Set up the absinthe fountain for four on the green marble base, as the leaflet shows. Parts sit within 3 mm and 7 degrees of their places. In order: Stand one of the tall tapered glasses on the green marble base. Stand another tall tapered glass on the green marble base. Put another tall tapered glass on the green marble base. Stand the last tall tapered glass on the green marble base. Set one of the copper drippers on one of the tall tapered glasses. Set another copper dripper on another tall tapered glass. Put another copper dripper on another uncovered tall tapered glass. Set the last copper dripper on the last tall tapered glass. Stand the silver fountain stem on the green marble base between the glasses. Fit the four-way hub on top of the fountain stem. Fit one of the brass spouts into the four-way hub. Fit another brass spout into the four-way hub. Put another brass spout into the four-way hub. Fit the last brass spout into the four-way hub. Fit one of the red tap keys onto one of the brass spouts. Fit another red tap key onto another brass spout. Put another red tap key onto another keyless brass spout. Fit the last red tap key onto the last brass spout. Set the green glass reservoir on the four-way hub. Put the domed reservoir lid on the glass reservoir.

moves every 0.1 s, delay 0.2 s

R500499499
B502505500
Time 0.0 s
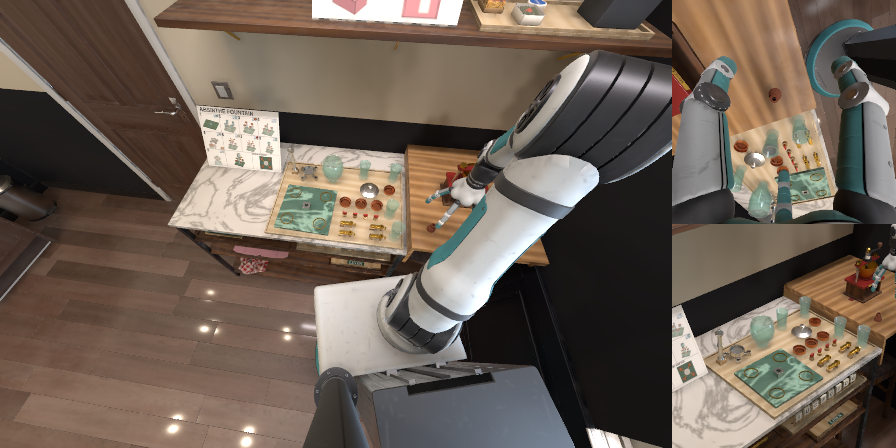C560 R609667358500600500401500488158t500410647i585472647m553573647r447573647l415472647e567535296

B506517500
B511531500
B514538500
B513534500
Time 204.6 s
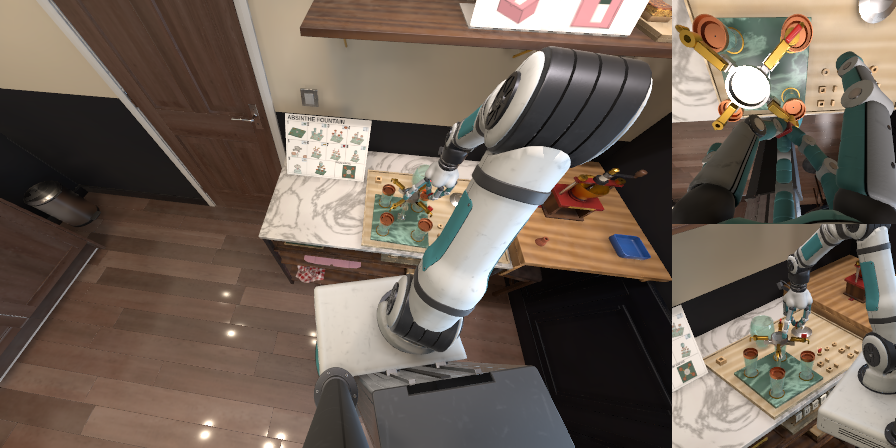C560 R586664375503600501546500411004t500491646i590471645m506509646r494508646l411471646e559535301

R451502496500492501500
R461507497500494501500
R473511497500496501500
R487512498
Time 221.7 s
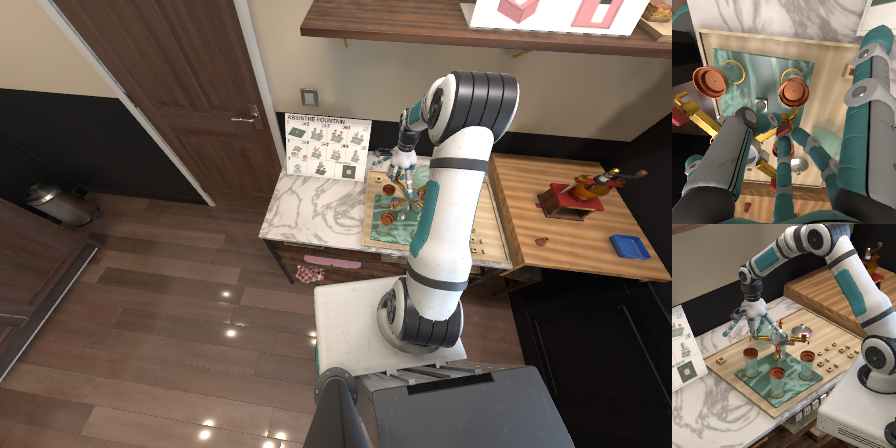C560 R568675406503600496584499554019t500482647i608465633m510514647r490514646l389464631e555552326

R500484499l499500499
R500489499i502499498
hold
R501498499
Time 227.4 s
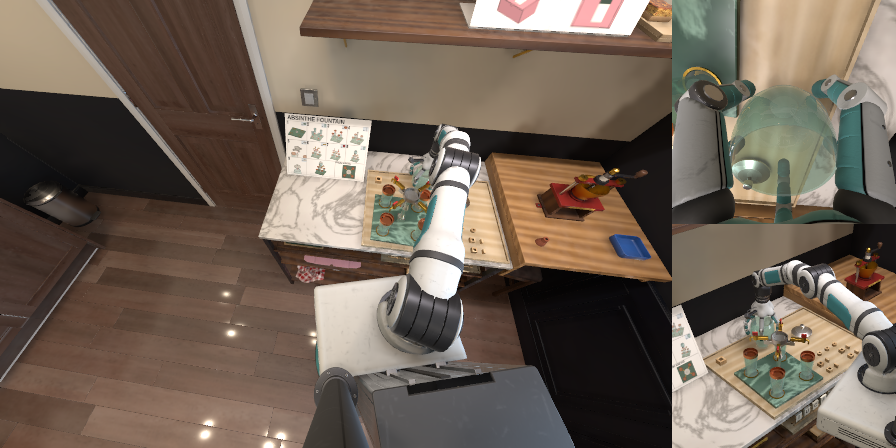C560 R613709434500600500580500560109t500436647i559480647m536550647r463550647l441481647e579606347

Rt500505500
Rt500506500
hold
Ri495502500m497496500r503496500l505502500
Rt500512499i482506498m489485498r511485498l518506498
Rt500521497i470510495m482474495r518475495l530510495
Rt500524496i468510493m480472493r520472493l533510493
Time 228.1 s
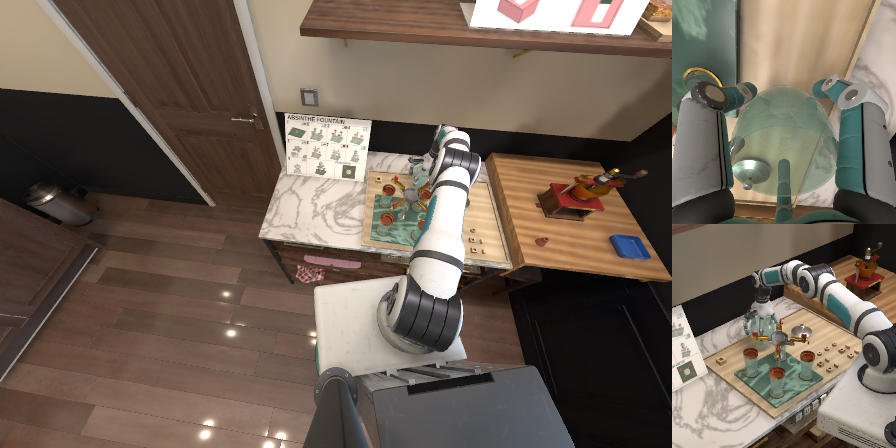C560 R613709434500600500580500560108t500439647i559481647m536551647r464551647l441481647e579606347

hold
hold
R499490498
R499480499
R500464499
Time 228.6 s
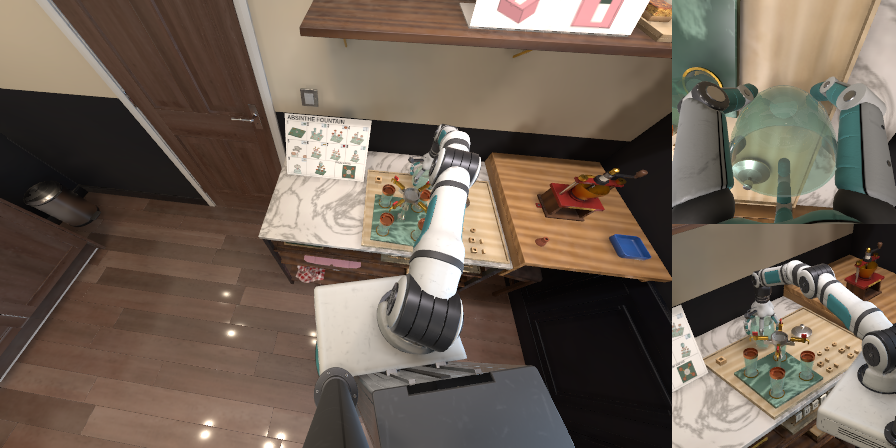C560 R613709434500600500580500560104t500441646i557482646m535548647r465549647l443481647e579604347

R500452498
R499443499
R498443497
R495444492
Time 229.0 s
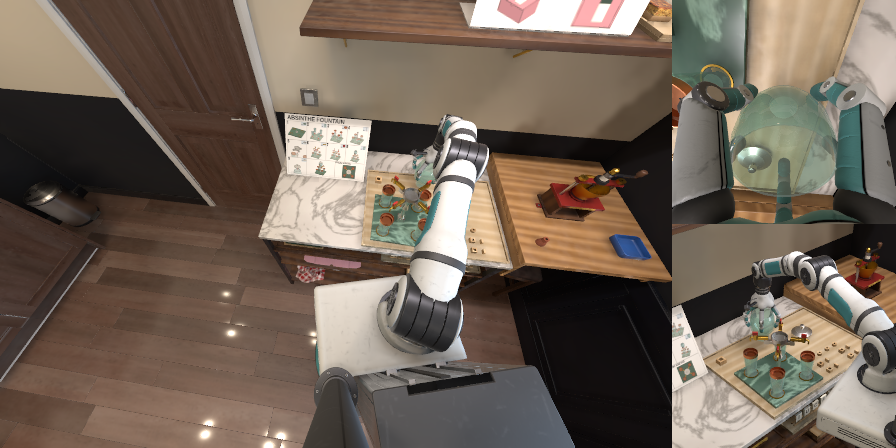C560 R613693434500600501580500560104t500441646i557482646m535548647r465549647l443481647e578592344

R491445486
R485449478
R481455471
R477461465
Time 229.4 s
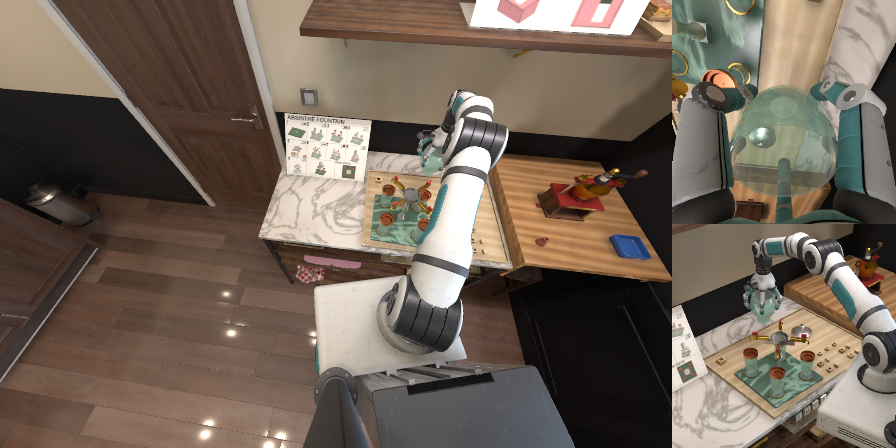C560 R610670430500600501580500560104t500441646i557482646m535548647r465549646l443481647e574573337

R474467461i469508494m480474494r519473494
R472472458
R471476457
R471480455
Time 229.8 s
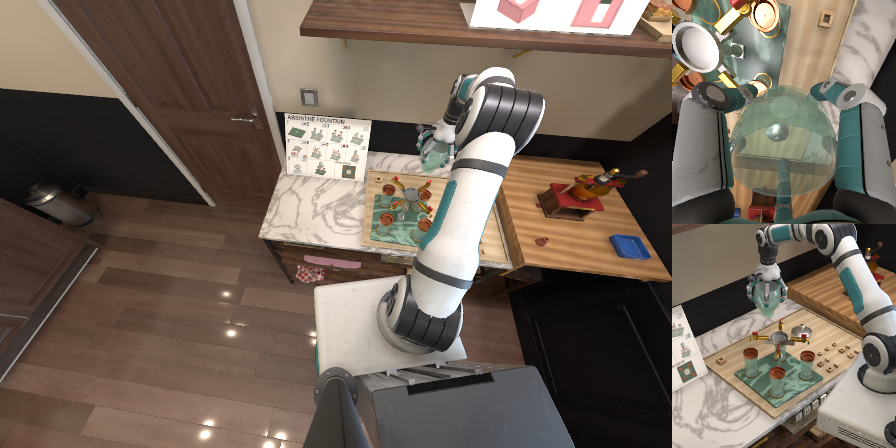C560 R600655415500600501580499560104t500441646i557482646m535548647r465549647l443481647e567552323

R471483455
R473490458
R476498464
R483511474
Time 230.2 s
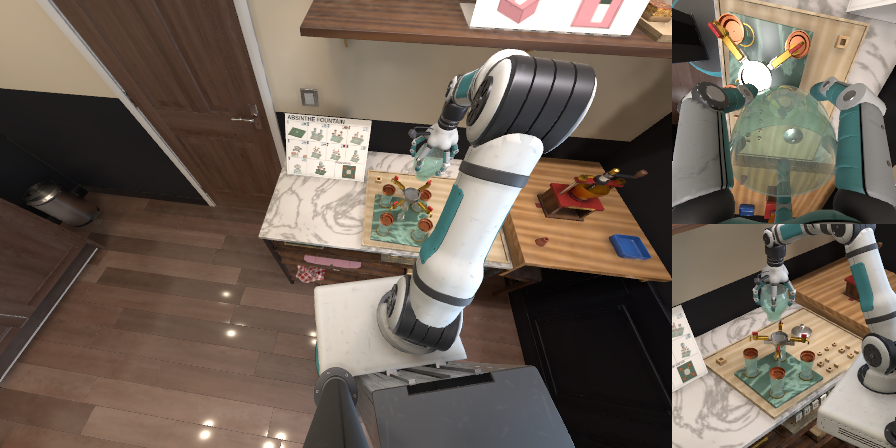C560 R589647399500600501580499560104t500440646i557481646m535548647r465549647l443481647e561541310

R490519484
R497519493
R500513497
R501506498
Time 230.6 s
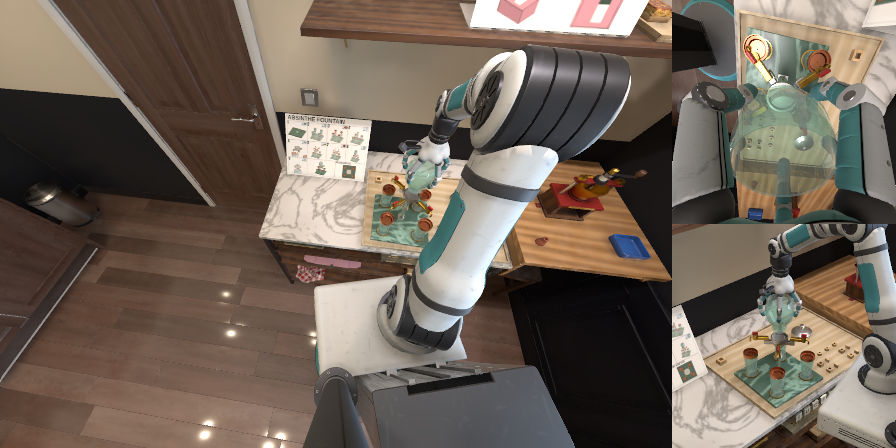C560 R581653387500600500580500560103t500440646i557481646m535548647r465549647l443481647e557537304

hold
R500498499
hold
hold
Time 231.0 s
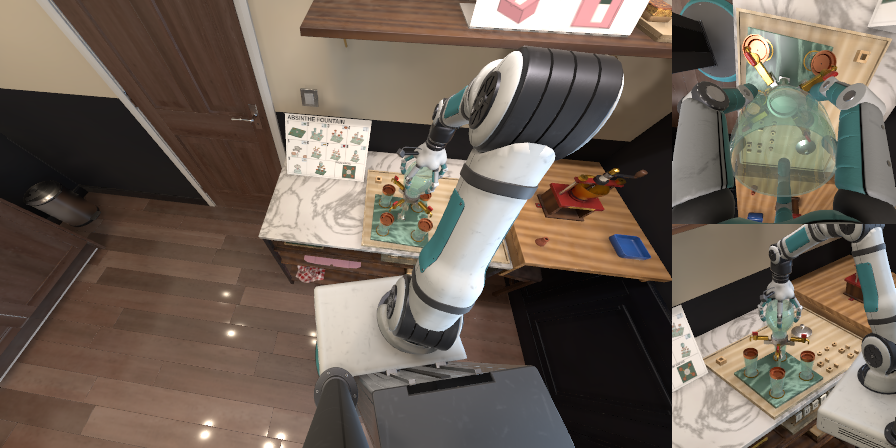C560 R581656386500600500580500560103t500440646i557481646m535548647r465549647l443481647e557537304

hold
R501499499
Rm479475493r518473493
R501498499
hold
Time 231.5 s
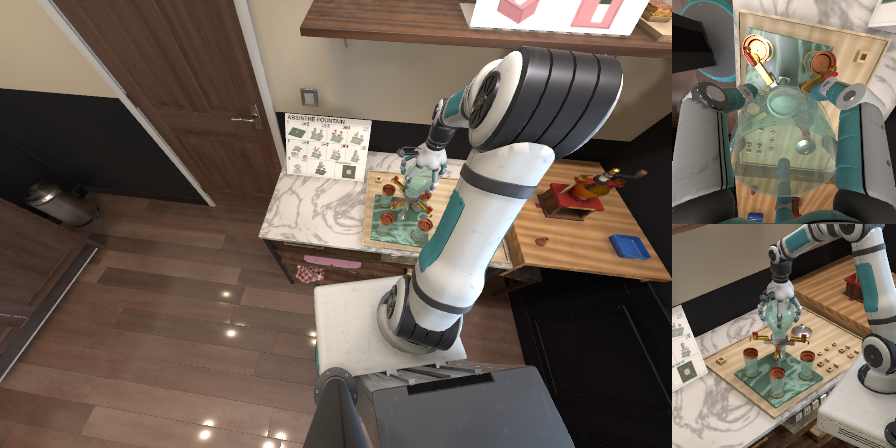C560 R581656387500600500580500560103t500440646i557481647m535548647r464549647l443481647e558537305

hold
Ri469507494m480475494r518473494l532510493
R501500499
R501501499
R500503500
R500503499500500501500
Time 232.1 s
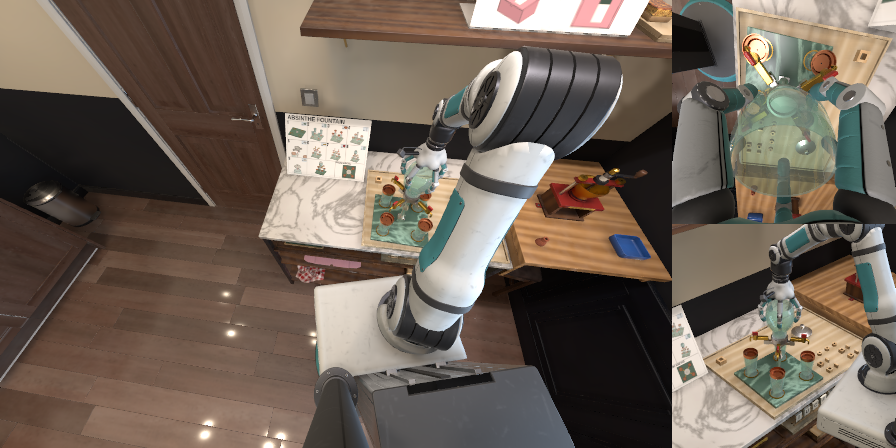C560 R581656387500600500580500560103t500440646i557481647m535548647r464548647l443481647e558537305

R500503499
R501503499
R500504499
R500504498
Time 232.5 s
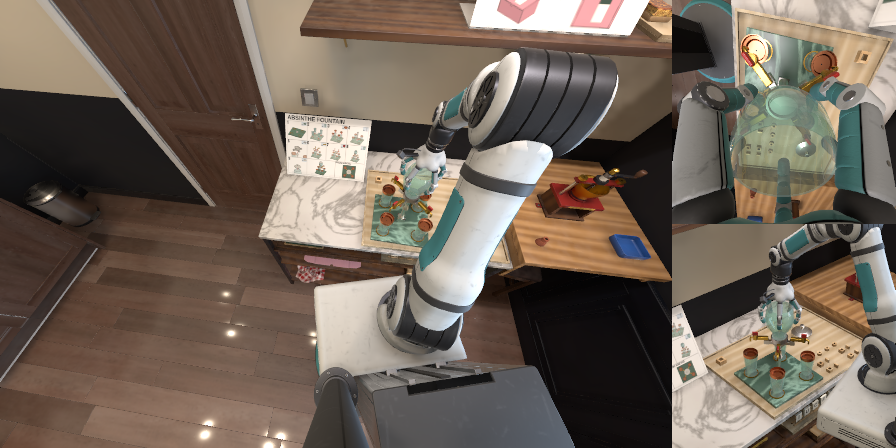C560 R581658387499600500580501559103t500440646i557481647m535548647r464548647l443481647e558538306

R500503498
R501503499
hold
R500500499i469506494
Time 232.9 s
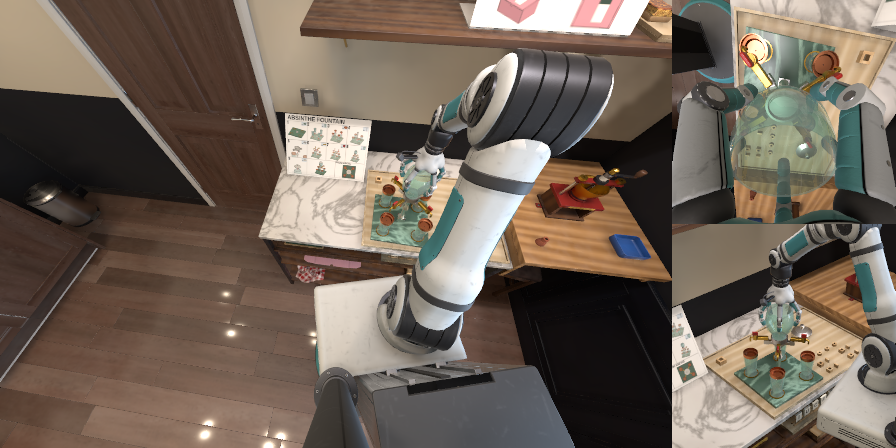C560 R581661387499600500580501560103t500440646i557481647m535548647r464548647l443481647e559539307

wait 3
Rt500512499i484503499m490487499r510486499l517505499
Rt500501500i500500501m500500501r500500501l500500501
Rt500499500i501500500m500501500r500501500l499500500
hold
Rt500499500m500500499r500500499l500500499
Ri500499500m500501500r499500500l499500500
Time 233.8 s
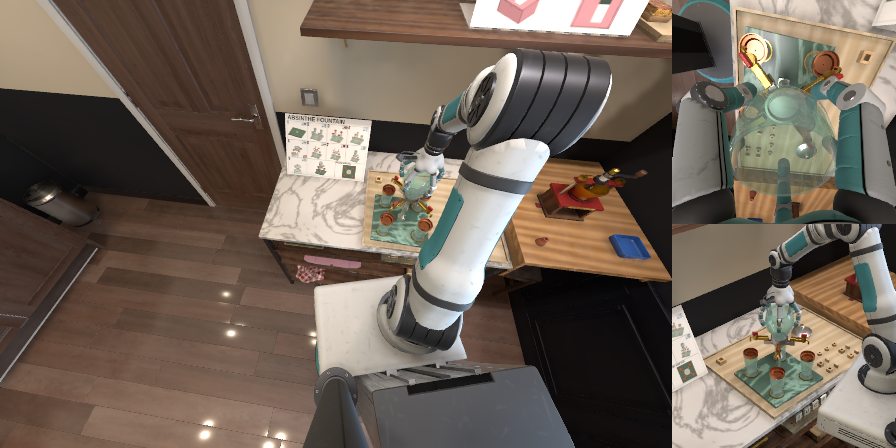C560 R581661387499600500580501560109t500438647i559481647m536550646r463551646l440480646e559539308

Rt500495500i504498500m503504500r497503500l496499500
Rt500491500i509497500m505507500r495507500l492497500
Rt500492500l493498500
Rt500496500i505499500r498504500l496499500
Rm501501500
hold
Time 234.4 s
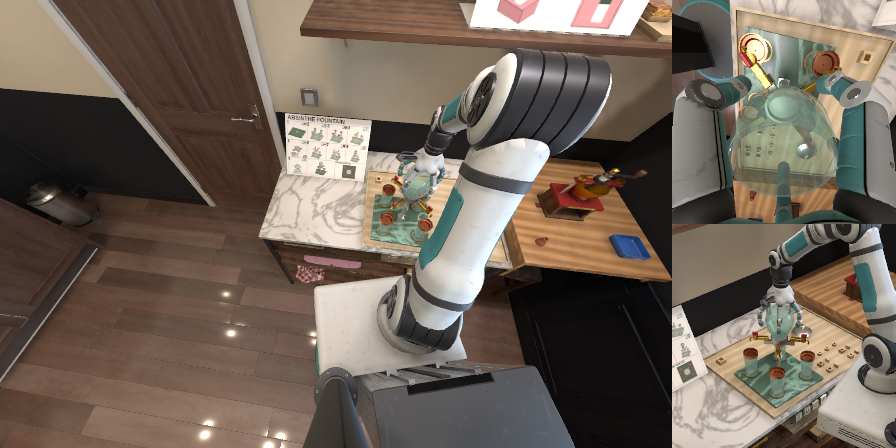C560 R581661387499600500580501560124t500430647i567478647m541557647r459557647l433478647e559539308

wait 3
R500492499
R500483499
R501474499
R501468498t500503500i499500500m499498500r501499500l501501500
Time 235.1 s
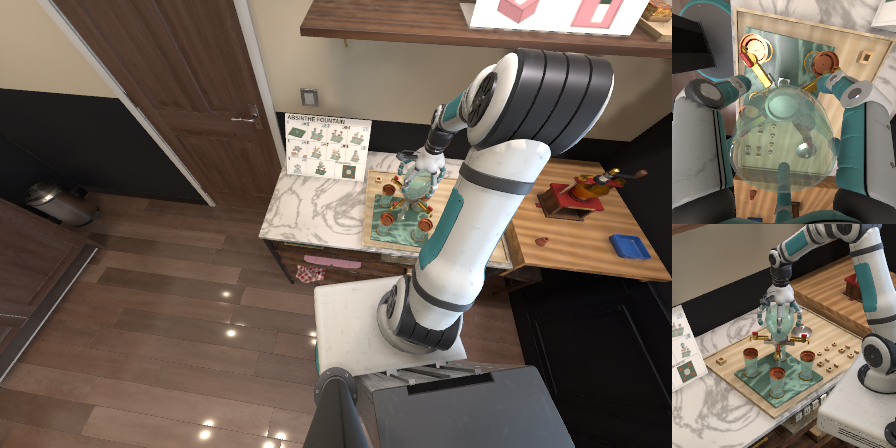C560 R581658387499600500580501560124t500430647i567478647m541557647r459557647l433478647e558538306

R501465499t500506500i496501500m497496500r503496500l505502500
R503467500t500509500i492503500m495493500r505493500l508503500
R512472503t500510500i490503500m494491500r506491500l510503500
R523478507500500499500i489504500m493490500r507490500l511503500
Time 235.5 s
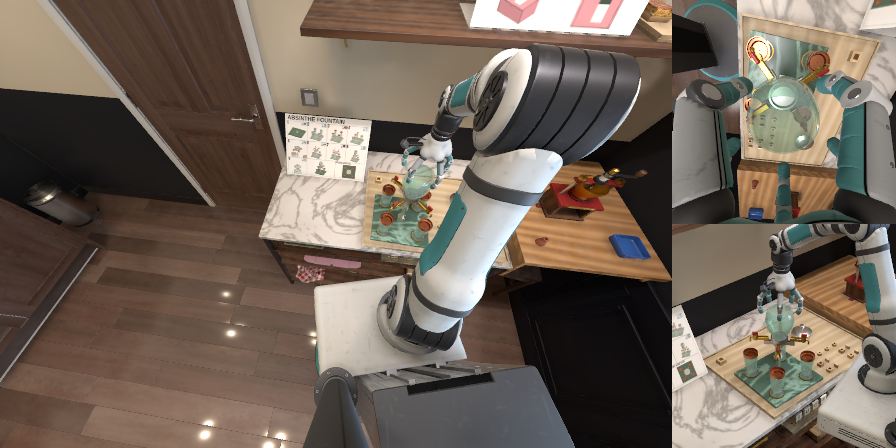C560 R581645387499600500580500560118t500434647i565479647m539555647r460555647l436479647e557535301

R536489511t500505500i489504500m493490500r507490500l511503500
R546499515501500500500t500504500i489504500m493490500r507490500l511504500
R550507516501500500500t500505500i489504500m493490500r507490500l511504500
R550511516501500499500t500507500i488503500m493490500r507490500l511504500
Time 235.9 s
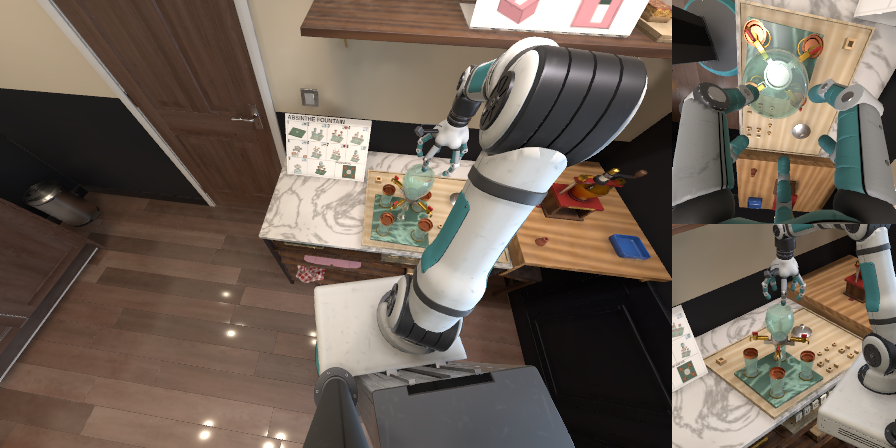C560 R596638392500600501580500560092t500443647i551484647m531542647r469543647l449483647e562537304

R550514516t500509500i488504500m493490500r507490500l512504500
R549515516501500499500t500510500i488504500m493490500r507490500l512504500
R549515516502500498500t500511500i488504500m493490500r507490500l512504500
R549514515t500511500i489504500m493490500r507490500l512503500
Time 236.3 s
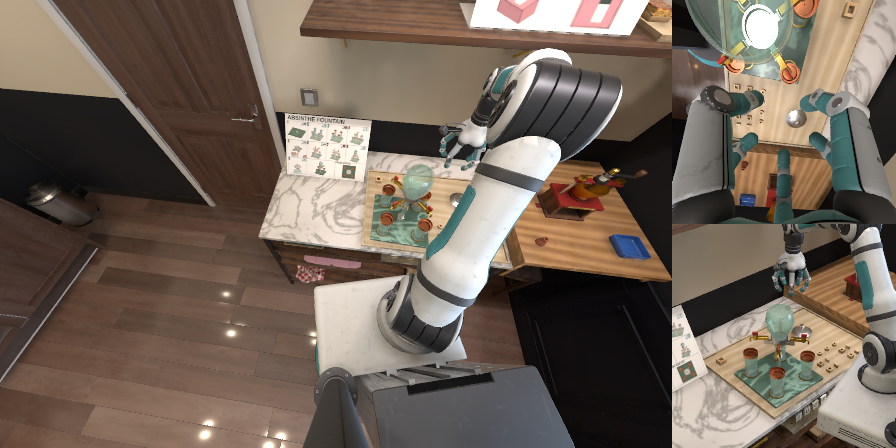C560 R618644399500600501580499560067t500453647i538488647m523531647r477531647l462488647e572547314

R548515515t500512500i489504500m494491500r507491500l511503500
R547517516502500499500t500512500i494502500m497496500r504496500l506502500
R546521515502500498500t500512500i495501500m497497500r503497500l505502500
R543525514t500503499i495501498m497496498r503496498l505502498
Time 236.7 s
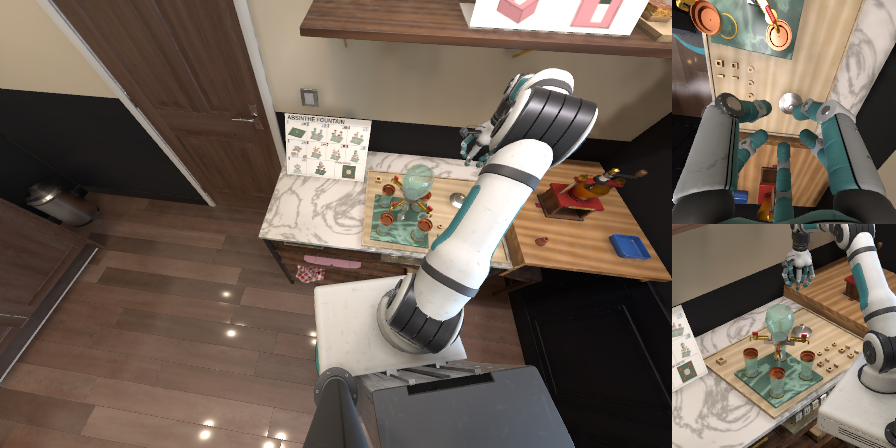C560 R639652407501600503580497560042t500467647i526492647m516521647r484522647l474491647e584560323

R538532512502500498500t500508496i485505493m491488493r509487493l514505493
R532539510t500502500i499500500m500499500r500499500l501500500
R522545507t500504499i496501498m498497498r502497498l504501498
R513549504501500498500t500508497i492503496m495493496r505493496l508503496
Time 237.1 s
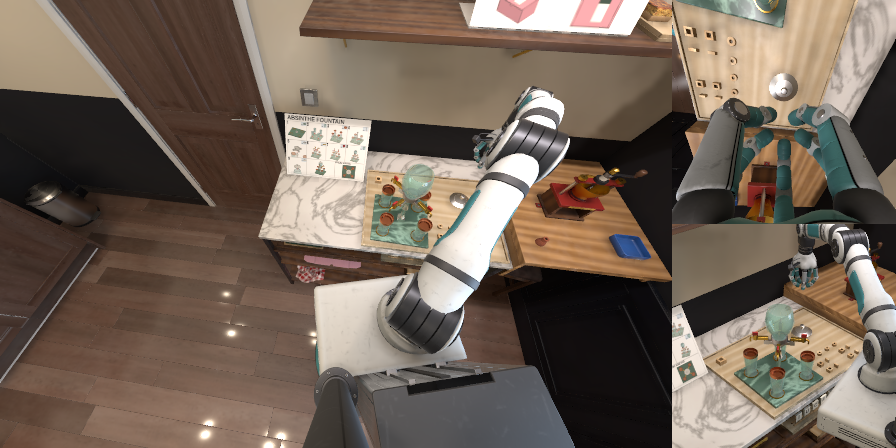C560 R656666412503600505580495560023t500475644i517495643m510514643r490514643l483495643e595580330

R505551502502500498500t500499501i505499502m503504502r497504502l495498502
R501552500t500499501i501500501m501501501r499501501l498499501
R499553498t500496503i509497504m505508504r494508504l491497504
R499551498501500499500
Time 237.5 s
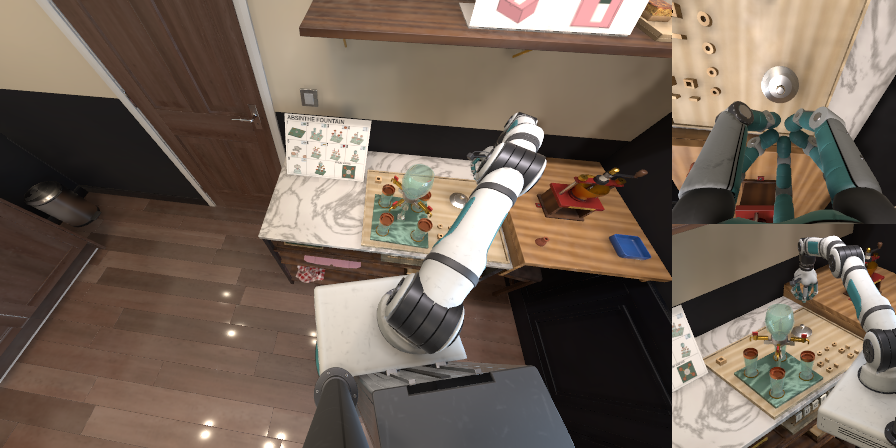C560 R660688414504600506580493560025t500477645i518494645m511515644r489515644l482494644e598594333

R499545499l496499502
R499536499
R498524499m501501501
R498514499
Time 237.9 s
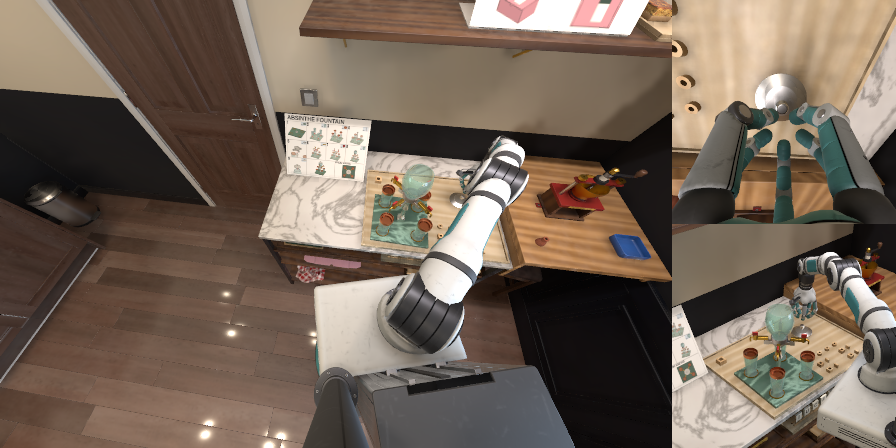C560 R660709414505600506580493560032t500476646i523493646m514519646r486519646l477493646e600607335

R499506499
hold
hold
hold
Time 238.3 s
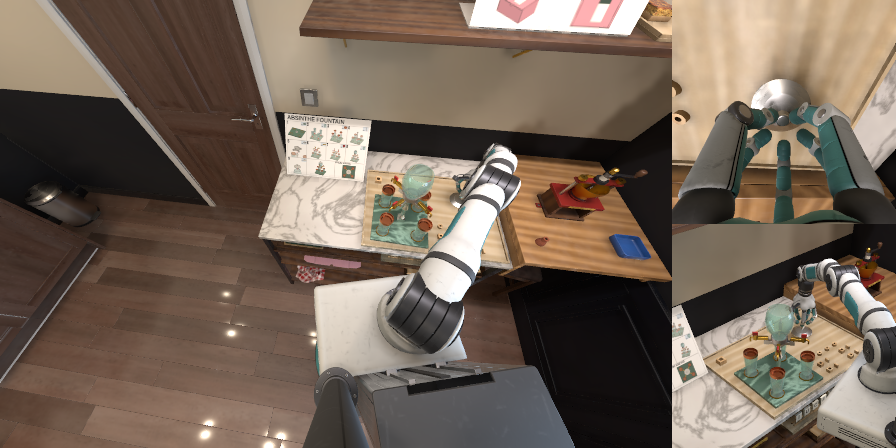C560 R660713414505600506580492560033t500475647i523493646m514520647r486520646l477493647e600610335

hold
hold
R498498498
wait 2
R499498499
hold
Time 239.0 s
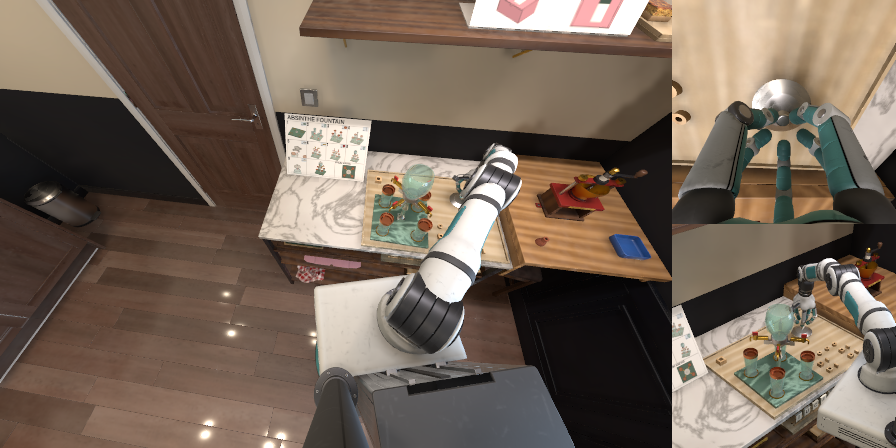C560 R660713414505600507580492560033t500475647i523493646m514520647r486520646l477493647e600609335

R499500499
R499506499
R499513499t500502500i499500501m499498500r500500501l502501500
R499514499i499500500r501499500l501500500
R499511498t500504498i494502497m496494497r504495497l507502497
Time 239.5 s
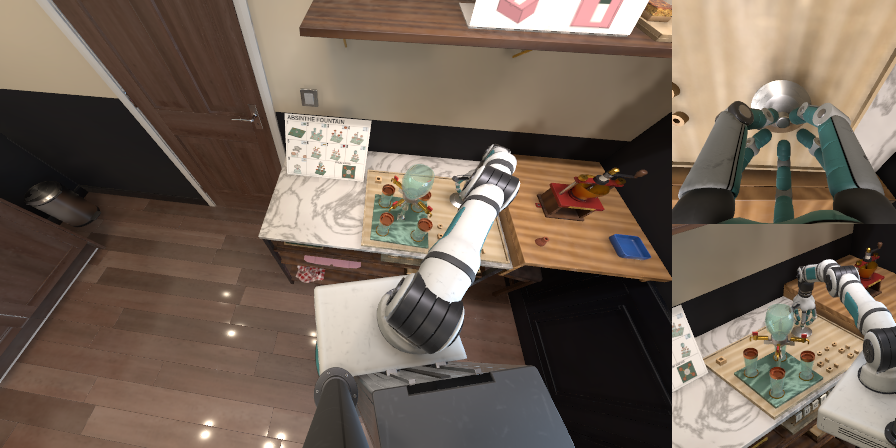C560 R660716414505600506580492560033t500476647i523493646m514520647r485520646l477493647e600613335

R499506498501500499500t500501500i498500500m499499500r501499500l502500500
Rt500501499i498500499m499498499r501499499l502501499
Rt500506498i492502497m495493496r505494497l508503496
Rt500500501i500500501m500500501r500501501l500500501
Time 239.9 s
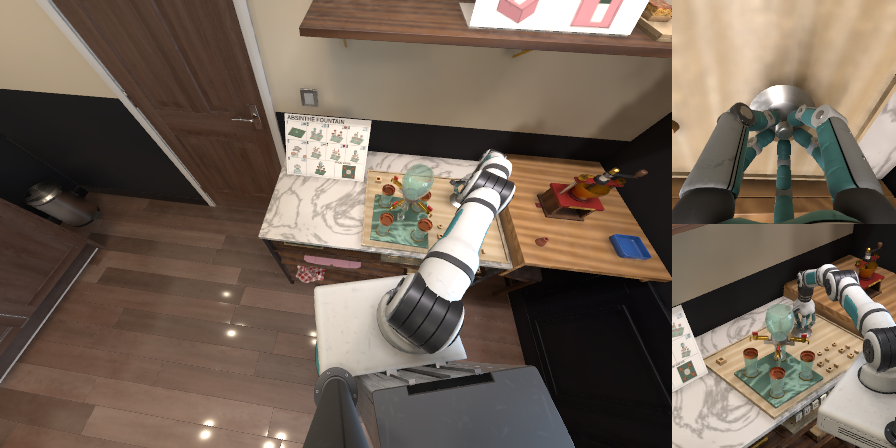C560 R660719413506600507580491560027t500478646i520493646m512517646r487518646l480493646e600614335

Rt500502501i498501501m499498501r501499501l502501501
Rt500501502i504499502m502504502r500500502l496499502
Rt500504501r501498501l497499501
Rt500505500r502497500
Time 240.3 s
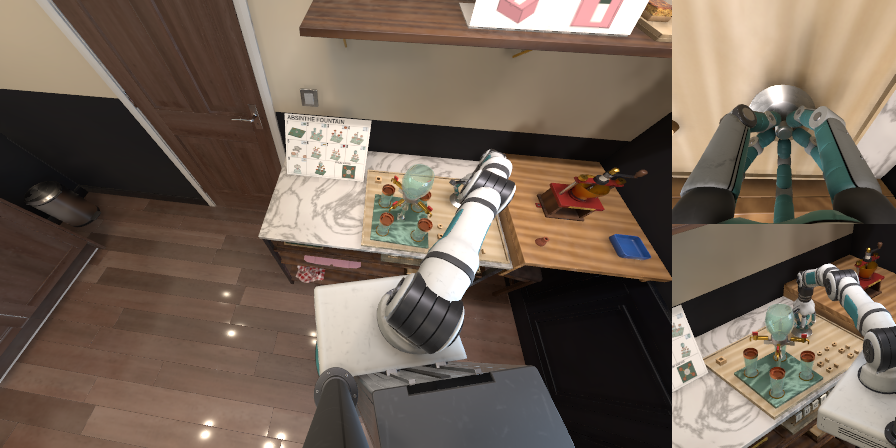C560 R660719414506600507580491560022t500481646i518494646m511515646r489516646l482494646e600614335

Rm501501500r502496500
Rt500500499r503496500
Rt500506496i492503496m496493496r504493496l508503496
Rt500513493i484505492m490486492r509487490l516505491
Rt500516492i482506490m489484490r511485488l519506489
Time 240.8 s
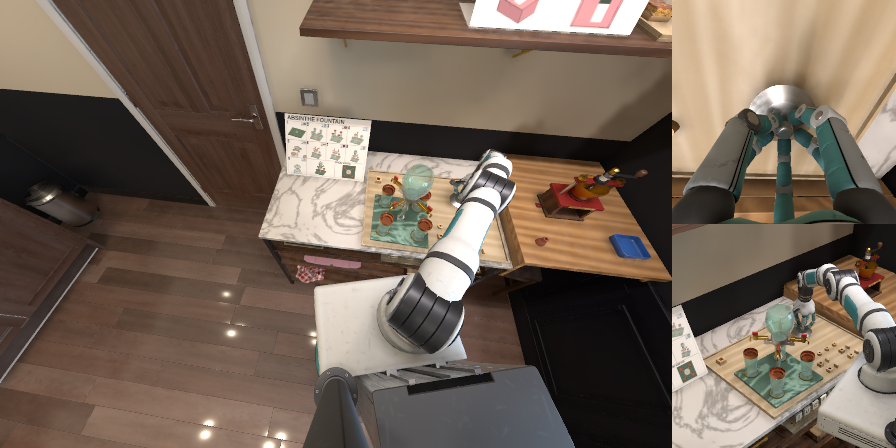C560 R660719414506600507580491560020t500483647i519494646m512517646r490514647l480494646e600614335

Rt500512494i489504494m493491494r508488491l510503495
hold
Rm493491494
Ri490503495
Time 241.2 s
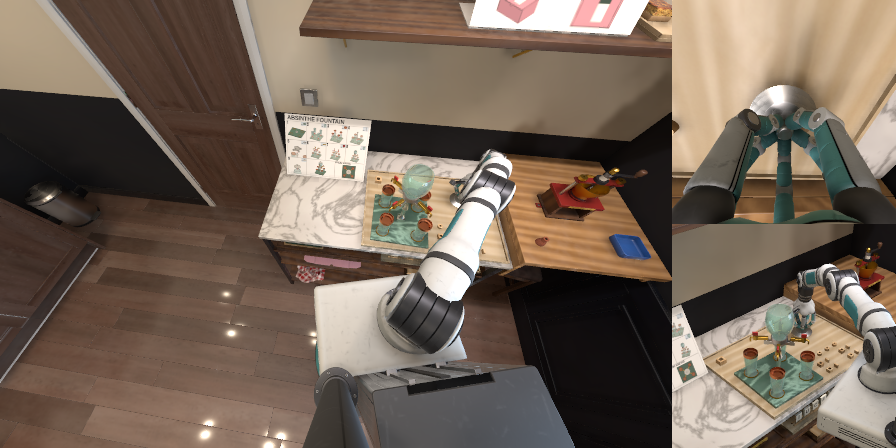C560 R660719414506600507580491560016t500485646i516495644m510514645r491513646l485496644e600614335

hold
R499497499
R499491499
R499481499
R499467499
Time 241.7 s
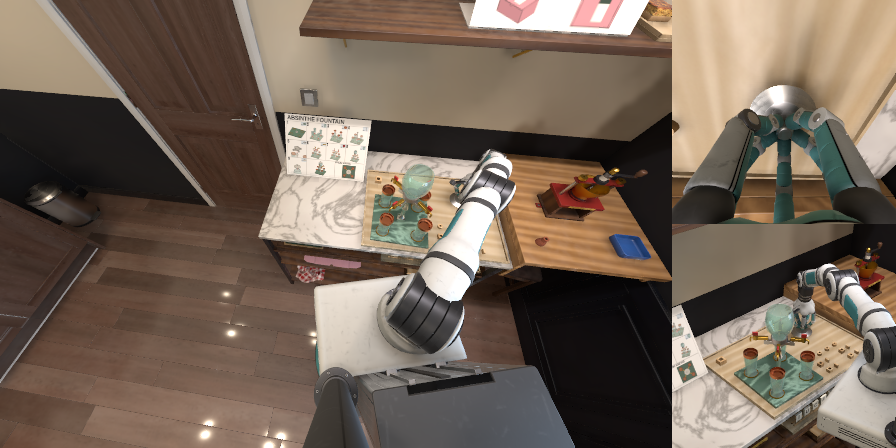C560 R660719413505600507580491560016t500485646i516495645m510514645r491513646l485496644e600613335

R499454499i489503493m493489493r509486490l511503494
R499446499t500513493i487503492m492487492r510485489l513503493
R499444498t500515491i484504490m491486490r511483487l515504491
R499444499t500516491m490485490r512482487
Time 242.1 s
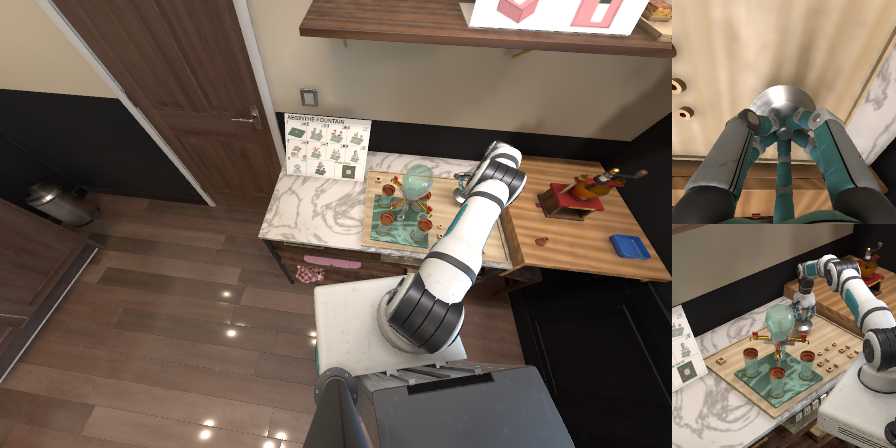C560 R660704414506600507580491560016t500485646i515495645m510514644r491513646l485496644e599599334

R499444499
R499445498
R497444498
R491445496
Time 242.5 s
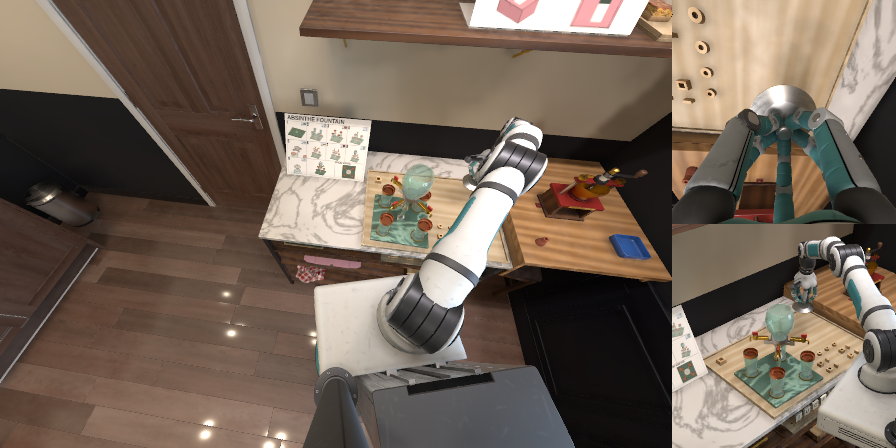C560 R660680414506600507580491560015t500485646i515495644m510513644r491513646l486496644e596586331

R483448493
R474453490499500500500
R465459487
R458467485
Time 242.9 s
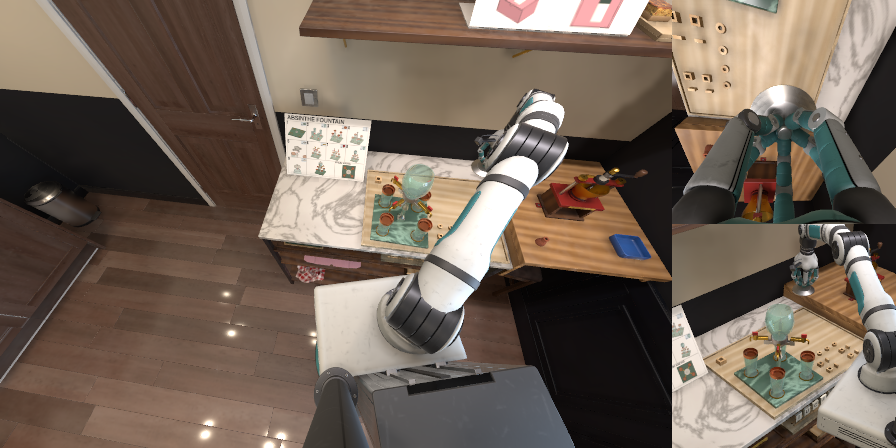C560 R655657412506600507580491559015t500485646i515495644m510513644r491513646l486496644e591570326

R454474483
R452479482
R451482481
R450483481
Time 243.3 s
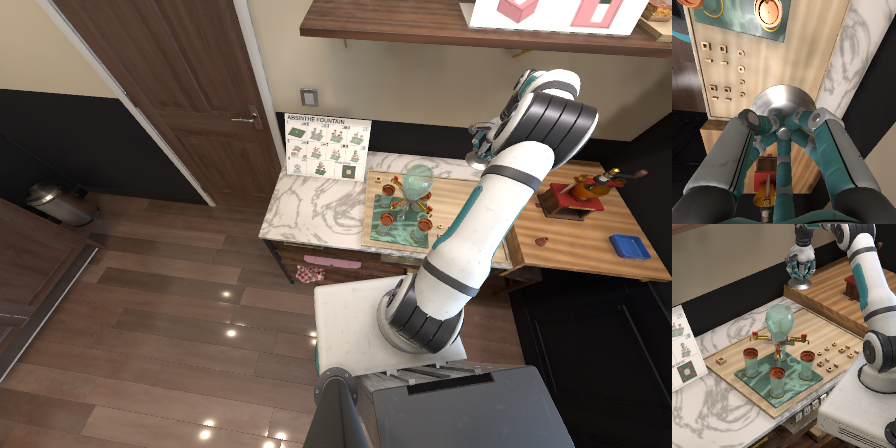C560 R637645406506600507580491560015t500485646i515495644m510513644r491513646l486496644e579552318

R450484482
R450484482
R450484481
R450485481
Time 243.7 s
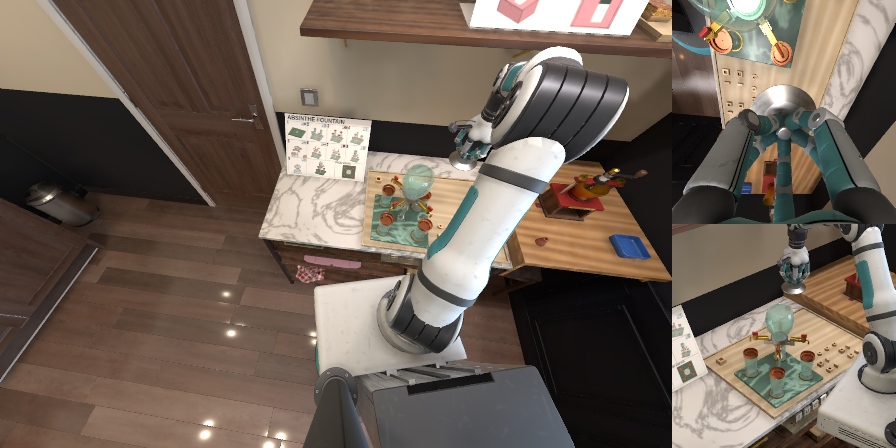C560 R615638398506600507580491560015t500485646i515495644m510513644r491513646l486496644e566540307

R451486481
R453488482
R457492484
R467499488
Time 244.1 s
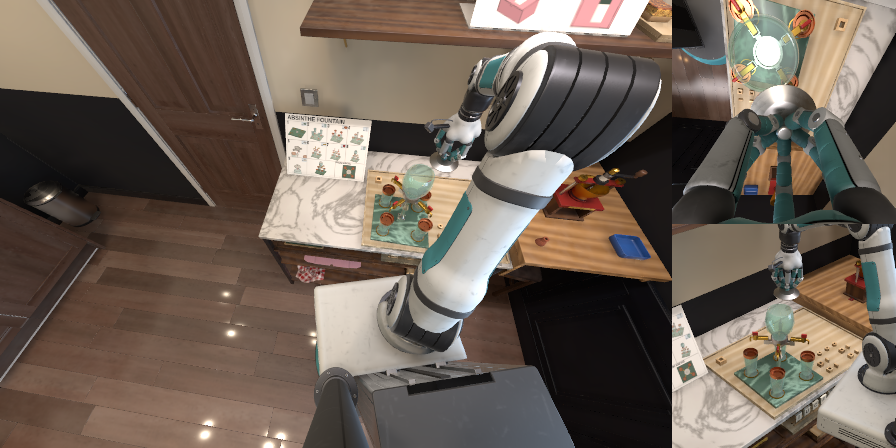C560 R594632391506600507580491560015t500485646i515495644m510513644r491513646l486496644e557533296

R479505491
R490509495
R498510498
R501507499
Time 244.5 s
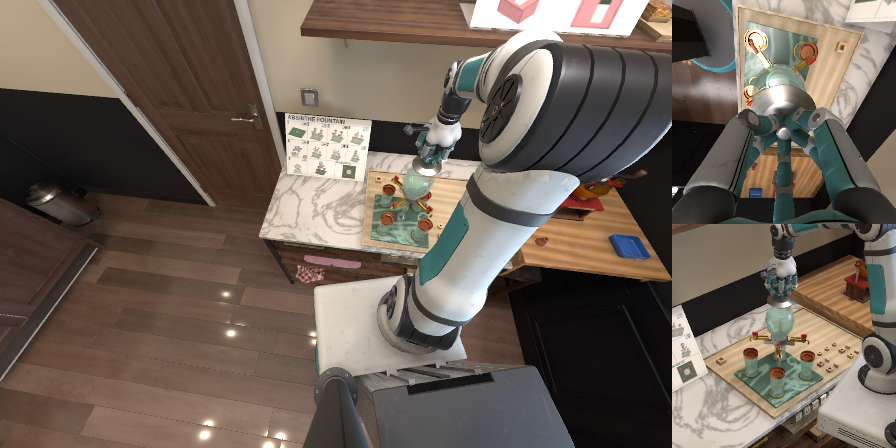C560 R581633387506600507580491560015t500485646i515495644m510513644r491513646l486496644e553531292

Rr510482487
hold
hold
hold
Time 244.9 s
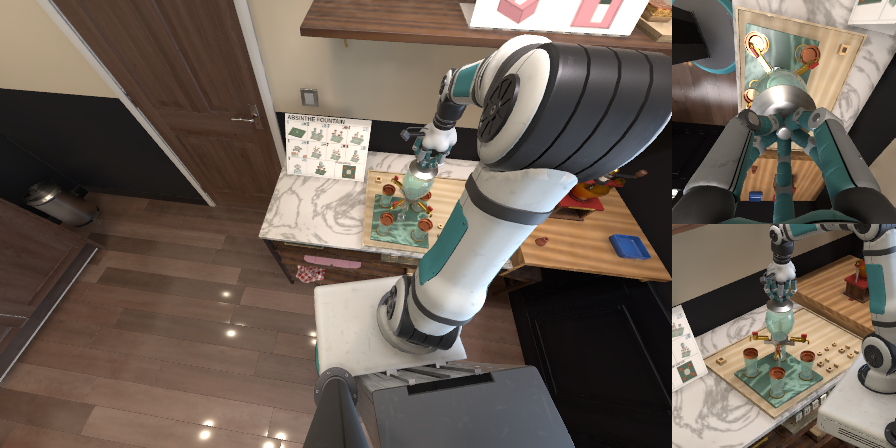C560 R581635387506600506580492560015t500485646i515495644m510513644r491513646l486496644e553532292

hold
R501499499
R502499499
hold
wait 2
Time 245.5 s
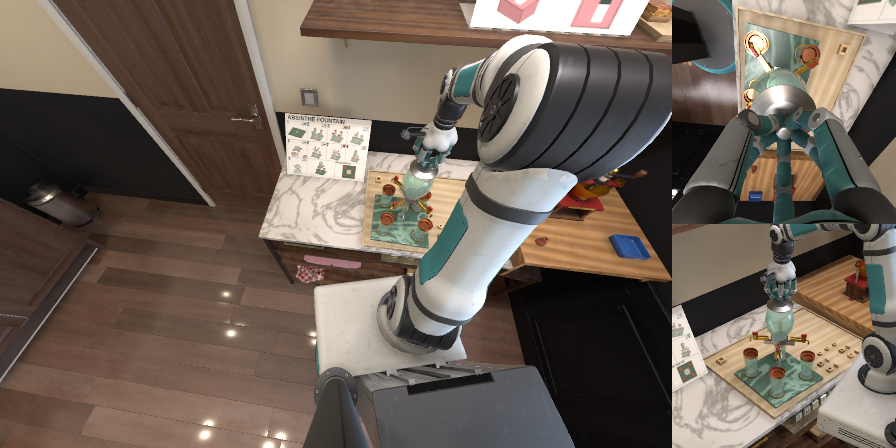C560 R581635387506600506580492560015t500485646i515495644m510513644r491513646l486495644e553532293

R500500498
R500502499499500501500
R501503499
R501503499499500501500
R500504498499500501500
R500504499
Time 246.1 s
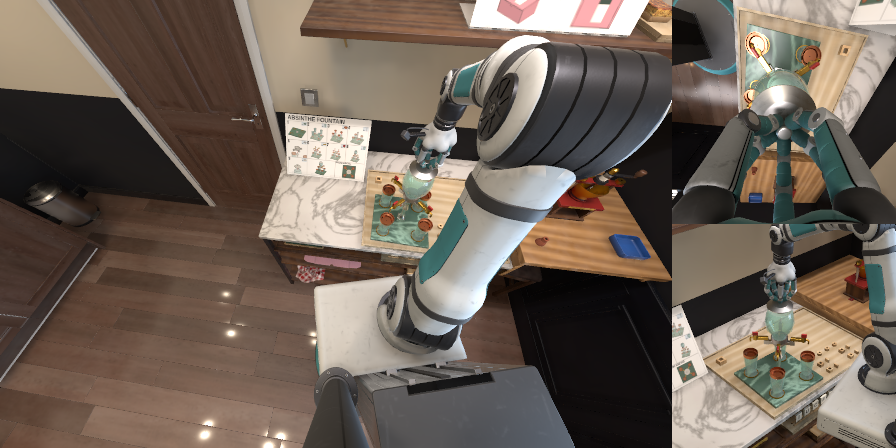C560 R581637387505600505580493560015t500485646i515495644m510513644r491513646l486495644e554532294

R501504499
R501504498
R500504498
R500503499
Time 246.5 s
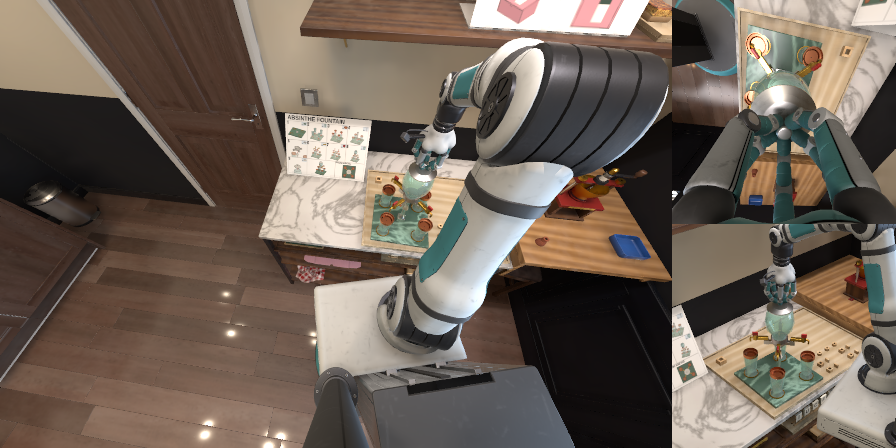C560 R581639387504600504580494560015t500485646i515495644m510513644r491513646l486495644e554533295

R500502499
hold
hold
hold
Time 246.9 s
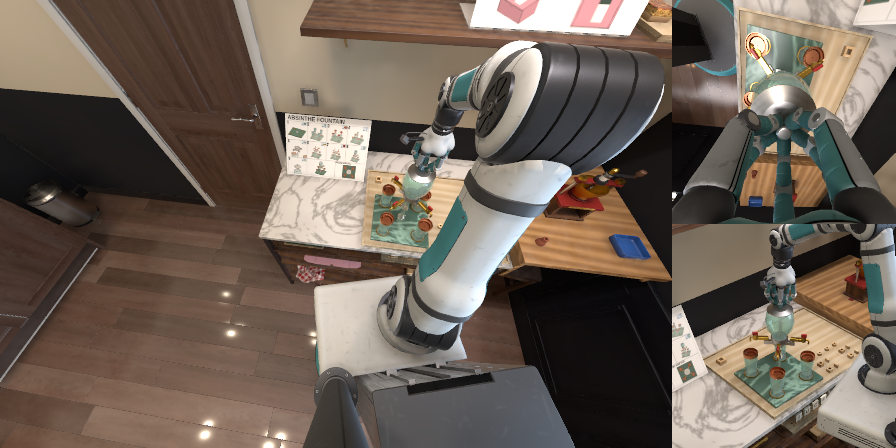C560 R581640387504600504580494560015t500485646i515495644m510513644r491513646l486495644e554533296

Rt500508496i492502496m495492495r506491494l508502496
Rt500501500i499500500m500499500r500499500l501500500
Rt500499500i501500500m500501500r500501500l499500500
Rm500501500
Rt500499499i501500499m500500499r500500499l499500499
